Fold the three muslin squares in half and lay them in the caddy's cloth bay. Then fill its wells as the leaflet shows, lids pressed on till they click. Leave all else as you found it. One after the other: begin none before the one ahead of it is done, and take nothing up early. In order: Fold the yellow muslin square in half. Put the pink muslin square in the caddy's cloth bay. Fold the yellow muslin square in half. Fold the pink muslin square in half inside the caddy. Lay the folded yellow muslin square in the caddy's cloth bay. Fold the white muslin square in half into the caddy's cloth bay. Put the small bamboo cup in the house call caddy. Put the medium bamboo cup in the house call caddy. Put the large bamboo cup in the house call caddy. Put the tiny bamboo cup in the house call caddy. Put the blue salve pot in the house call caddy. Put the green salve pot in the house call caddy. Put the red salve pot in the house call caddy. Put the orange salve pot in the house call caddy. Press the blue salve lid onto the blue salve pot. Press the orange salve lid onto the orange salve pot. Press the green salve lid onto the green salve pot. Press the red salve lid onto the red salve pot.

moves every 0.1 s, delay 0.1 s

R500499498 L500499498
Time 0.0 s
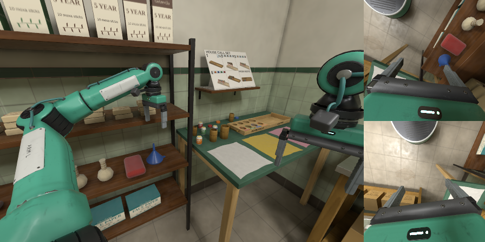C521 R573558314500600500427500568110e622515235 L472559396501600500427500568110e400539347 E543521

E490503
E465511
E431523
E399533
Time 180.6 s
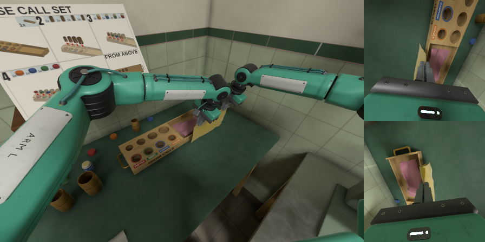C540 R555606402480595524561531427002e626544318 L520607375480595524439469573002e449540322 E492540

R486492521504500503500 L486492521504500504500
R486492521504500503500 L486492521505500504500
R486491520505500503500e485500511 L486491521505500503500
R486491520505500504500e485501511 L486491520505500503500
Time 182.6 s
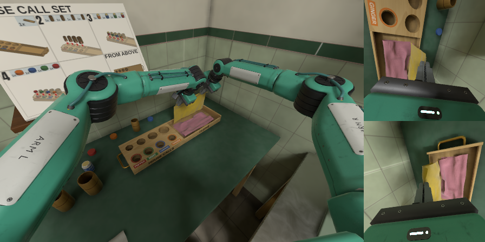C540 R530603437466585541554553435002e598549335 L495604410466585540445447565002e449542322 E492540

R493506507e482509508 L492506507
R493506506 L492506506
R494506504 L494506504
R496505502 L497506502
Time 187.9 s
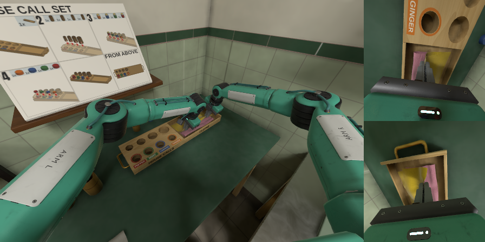C540 R540637425480595524561532427002e600561335 L506639398480595524439469573002e450562323 E492540

hold
L499499499
hold
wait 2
R500499498500500499522 L500498497500500500522
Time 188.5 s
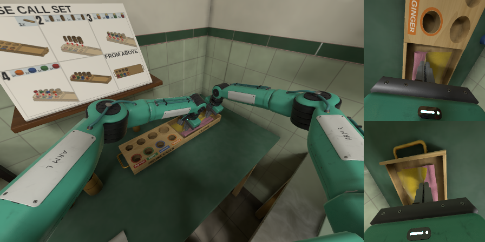C540 R540638425480595524561531427002e600561335 L506639398480595524439469573002e450563323 E492540

R501499497
R501498497500500500500 L500499497
hold
hold
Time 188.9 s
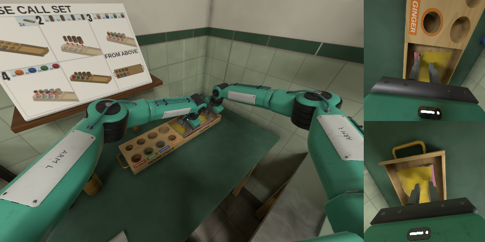C540 R541638424480595524561531427024e601561334 L506639397480595524439469573024e450562323 E492540

R499499499
hold
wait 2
R501493497 L500493497e504496500
R502488495 L502487496
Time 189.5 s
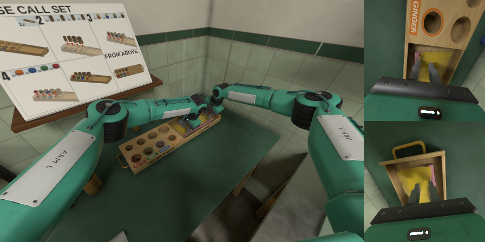C540 R541638424480595524561531427024e601561334 L506639397480595524439469573024e450563323 E492540

R503485495 L503484495
R502486495 L502485494
R502486495 L501485495
R502485494500500500517e503491498 L502484494500500500517
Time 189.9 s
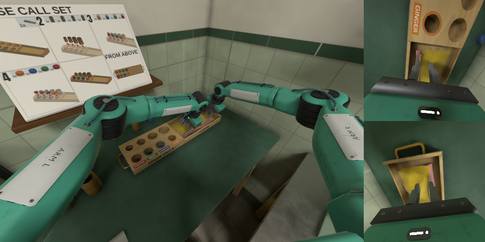C540 R542633423480595524561531427024e603559333 L507634396480595524439469573024e449559323 E492540

R504480487499500499500 L503479487499500499500
R506473480 L502473479498500498500e490481500
R507470475498500499500 L502470475
R508471475498500498500 L502469474498500499500
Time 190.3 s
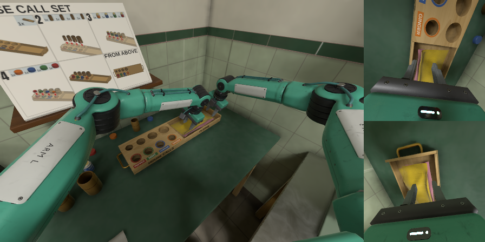C540 R544625418481595523561530427041e608552330 L509625391481596523439471573041e446552323 E492540

R507472476498500498500 L503470474498500499500
R506474478498500499500 L502473477498500498500
R503482485e506490495 L501483485
L500493494
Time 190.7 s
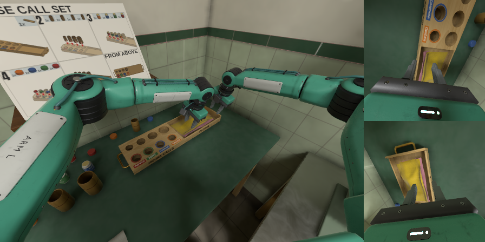C540 R547613409483596521561527426041e616546326 L510613381483596521438473574041e441544323 E492540

R499499499 L499499499
hold
hold
hold
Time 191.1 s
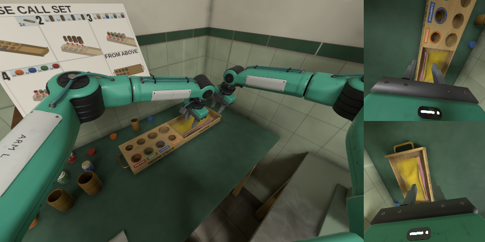C540 R548612407483596520561526426041e616545325 L511612380484597520438474574041e440543322 E492540

R499497498
hold
hold
hold
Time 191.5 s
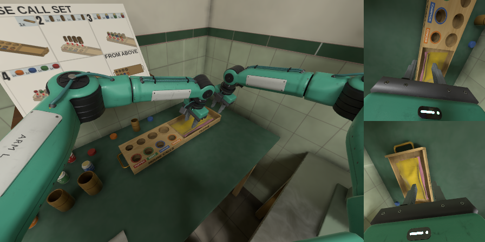C540 R548612407483596520561526426041e617545325 L511612380484597520438474574041e440543323 E492540

L499499498
hold
R500499489499502499500 L499499492499502500500
R502499472498505498500 L500499481498506499500
R504498459497508498500 L501498471497508499500e488497499
R505497455496509499500 L501498467496509498500e488495499
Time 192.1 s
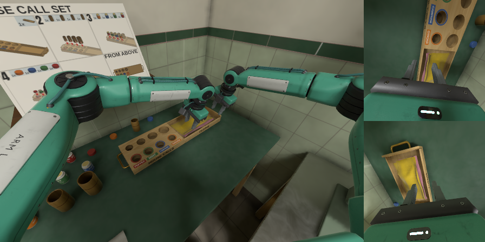C540 R548612402485597519559524423041e619544323 L511612376485597519441476577041e438543322 E492540

R505498455496509499500 L501499468496510498500e487498499
R505499456496510499500 L501499470496510498500
R505500456495510498500e515496486 L500499469496509499500
R504499456495509498500e513495487 L500499468496509499500
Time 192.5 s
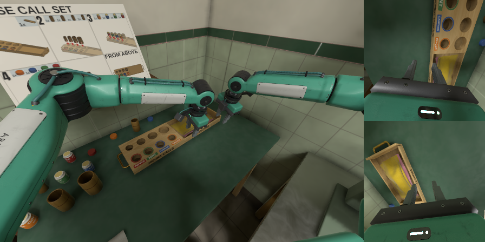C540 R551612384489598516548520415041e627542316 L512612364490598516452481585041e432541322 E492540

R504499455496509498500e513497487 L501499468496509498500
R505499455496509499500e513498486 L501499468496509498500
R505499456496509499500 L501499469496509499500
R505499456495509499500 L500499469496510499500
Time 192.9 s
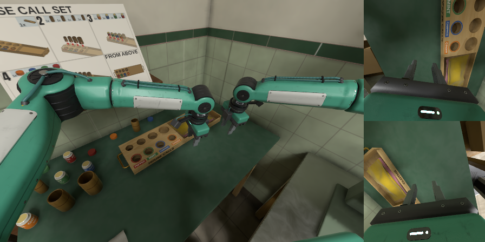C540 R553612366493599512537514408041e634540310 L513612351494599512463487592041e428541322 E492540

R504499456495510498500 L501499469496510498500
R504499456496510498500 L501499469496509498500
R504499456496509498500e510500487 L500499469496509499500e496502500
R505499455495509499500e510500486 L500500468496509499500e497501500
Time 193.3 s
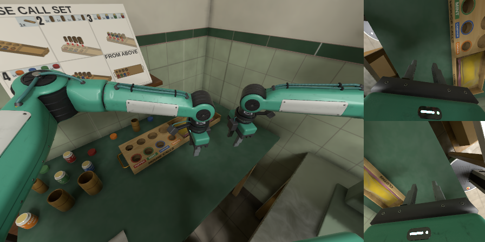C540 R556612348497600507523508403041e640541304 L513612338497600507476492597041e424542321 E492540

R505498455495509499500e510501487 L501499468496509498500e497502499
R504499456496509498500e509502488 L501499469496509498500
R503499465497507498500 L500499476496508499500
R501499483 L499499488
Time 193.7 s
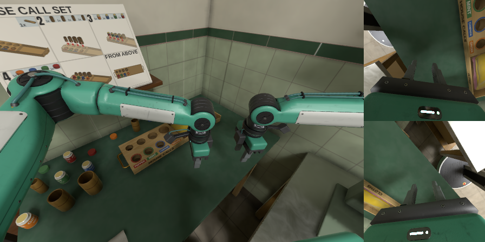C540 R558612330499600502510502401041e644541297 L514612325500600502489498599041e423542321 E492540

R499499496499501500500
R499500499
hold
L499499498
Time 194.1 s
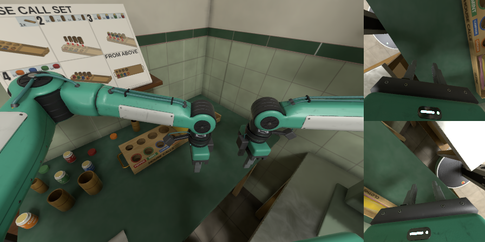C540 R558612326500600500507500400041e645542296 L514612323500600500493500600041e423542321 E492540

hold
L499500498
hold
hold
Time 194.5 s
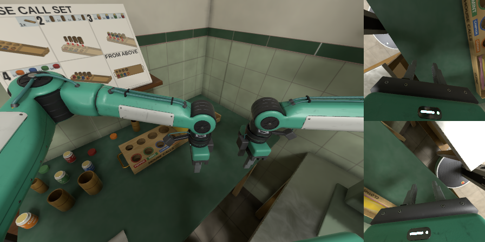C540 R558612326500600500507500400041e645542296 L514612322500600500493500600041e423542321 E492540

hold
B498501503
B493503512
B486506526
L498498497 B479509540
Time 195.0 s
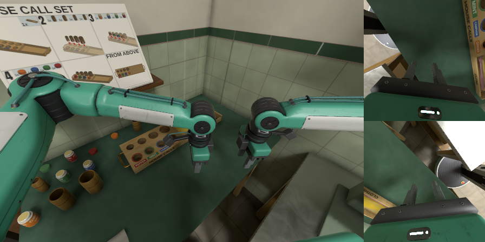C540 R558612325500600500507500400041e645542295 L514612322500600500493500600041e422542321 E492540

B472512552
B466514561
B461516569
B458516575
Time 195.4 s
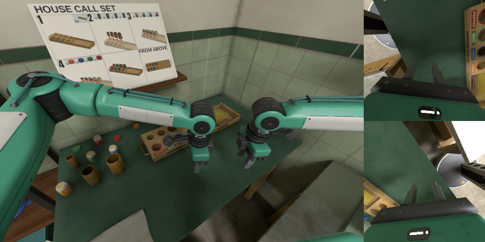C540 R558612325500600500507500400041e645542296 L514612322500600500493500600041e422542321 E492540

B457516577
B457516577
B459516575
B462515570
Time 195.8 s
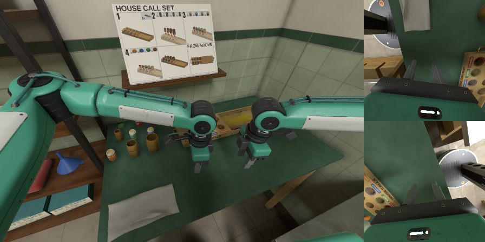C540 R559612325500600500507500400041e646542296 L514612322500600500493500600041e423542321 E492540

B467514560
B472512551
B479509539
B486506526
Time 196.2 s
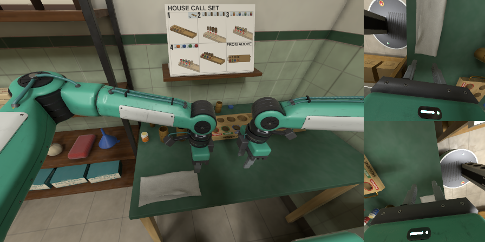C540 R559612326500600500507500400041e646542297 L514612323500600500493500600041e423543322 E492540

B494503512
hold
hold
hold
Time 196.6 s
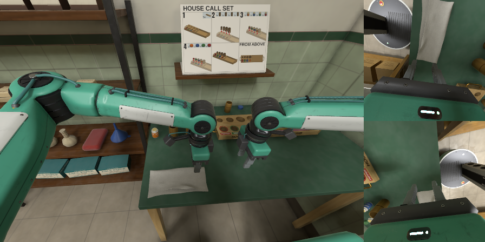C540 R559612326500600500507500400041e646542297 L514612323500600500493500600041e423543322 E492540

hold
hold
hold
hold
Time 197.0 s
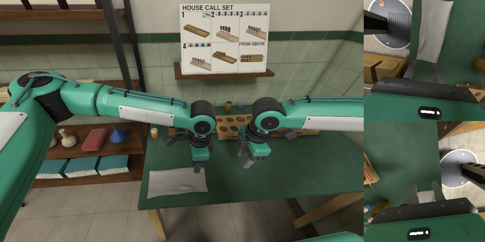C540 R558612326500600500507500400041e645542296 L514612322500600500493500600041e423542322 E492540

R486507503 L486507503
R473515507 L472515507
R465519510 L464520510
R466519510500499500500 L465519509
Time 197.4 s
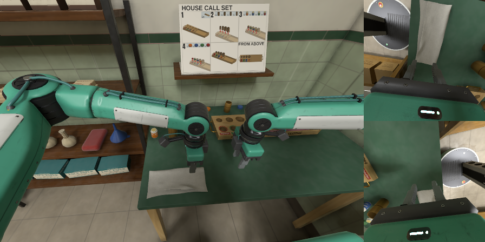C540 R553615327500600500507500400041e640541303 L508615324500600500493500600041e417545321 E492540

R468519509e468499533 L467519508500499500500
R469518509 L468518508
R468518509 L467519509e473510491
R467518509 L467519509e473508490
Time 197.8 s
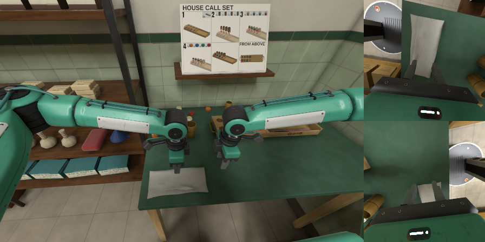C540 R540624332500600500508500400041e627541317 L495624328500600500492500600041e405550318 E492540

R467518509 L467519509
R468518509 L467518509
R468519509500499500500 L467518509500499500500
R470518509 L470517508
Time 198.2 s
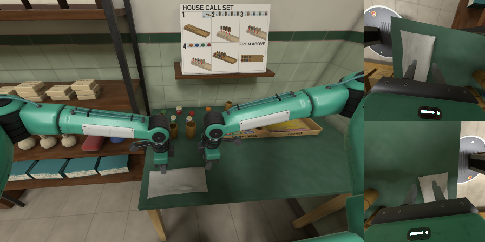C540 R526632336500600500508500400041e613544327 L481632332500600500492500600041e394553313 E492540

R480511505 L480511505
hold
hold
hold
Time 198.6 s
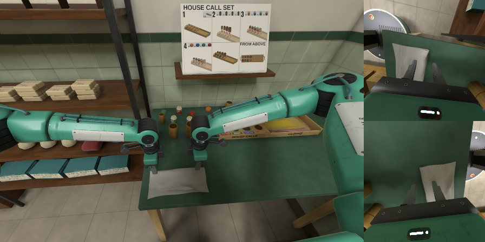C540 R518637338501600499509499400041e605547332 L473637334500600499491501600041e388556309 E492540

hold
L499500499
R500500500e499497500 L499500500
R500500501 L500500500e502499501
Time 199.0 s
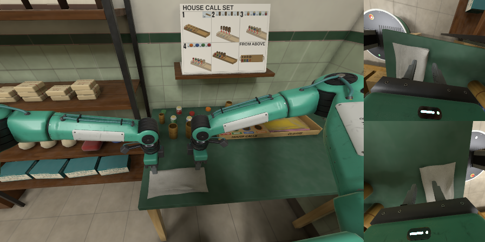C540 R518637338500600500509500400041e604547332 L473637335500600500491500600041e387556309 E492540

hold
hold
hold
hold
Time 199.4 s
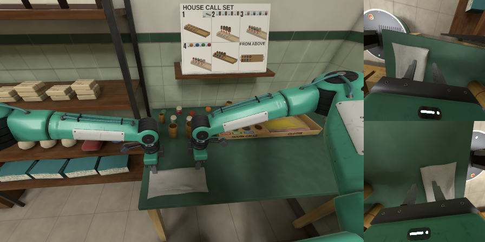C540 R518637339500600500509500400041e604546332 L473637335500600500491500600041e388555310 E492540

R502511499 L499512500
R504522500 L498522501
R503521500 L498520500
R501511500 L499511500
